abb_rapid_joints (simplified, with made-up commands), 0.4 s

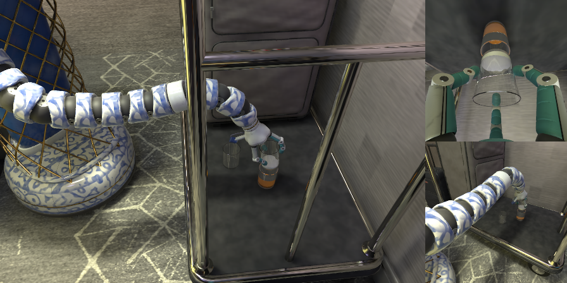R joints -1 21 -24 9 -25 -25 -51, 866 315 409, 43 27 -86, -6 96 27, 66, tips 0 -40 146, 36 21 146, -36 21 146. Torso joints 75. Camera 1207 -490 1307, -43 57 -70, 80 60 0
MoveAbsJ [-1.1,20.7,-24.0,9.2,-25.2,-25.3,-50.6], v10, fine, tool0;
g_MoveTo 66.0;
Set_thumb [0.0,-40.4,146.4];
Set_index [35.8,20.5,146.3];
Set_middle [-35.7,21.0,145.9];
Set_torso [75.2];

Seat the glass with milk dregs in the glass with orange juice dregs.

MoveAbsJ [-1.1,20.7,-23.9,9.1,-25.1,-25.0,-50.5], v10, fine, tool0;
g_MoveTo 51.3;
Set_thumb [0.0,-23.2,141.6];
Set_index [15.3,9.1,139.6];
Set_middle [-17.7,7.0,139.9];
